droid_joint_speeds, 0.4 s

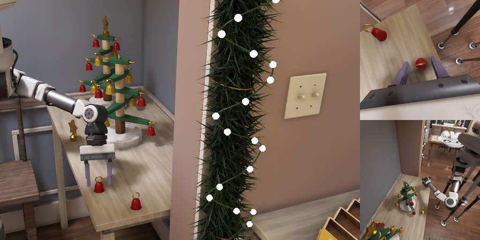R joints -59 73 115 133 95 65 53, 474 -159 30, -30 -41 -86, -81 58 0, 56. Torso joints 673. Base. Camera -274 -1118 800, 70 59 -41, 66 -75 4

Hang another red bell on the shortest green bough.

[0.00, -0.02, 0.05, -0.04, 0.04, -0.03, 0.03, 0.49, 0.000, 0.000, 0.000, 0.000]
